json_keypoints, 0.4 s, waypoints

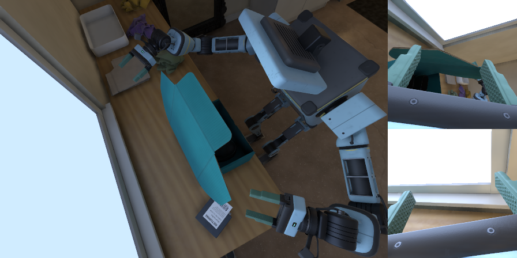R 738 -383 1122, 94 27 -21, 27 -96 0, 109. L 571 330 1174, 72 -68 -13, -29 -47 83, 81. Base. Camera 679 298 1755, -11 -40 -91, -89 44 -9
{"right": {"points": [625.0, -415.0, 1146.6, 720.5, -321.2, 1121.5, 755.5, -445.2, 1121.9]}, "left": {"points": [484.0, 411.0, 1189.7, 555.9, 305.7, 1216.2, 585.6, 353.4, 1132.0]}, "base": [0.0, 0.0, 0.000]}

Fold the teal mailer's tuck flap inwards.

{"right": {"points": [625.5, -415.2, 1146.2, 721.1, -321.4, 1121.0, 756.0, -445.5, 1121.4]}, "left": {"points": [476.1, 332.2, 1177.5, 542.5, 236.8, 1230.2, 552.4, 235.6, 1143.5]}, "base": [0.2, 0.0, 0.000]}
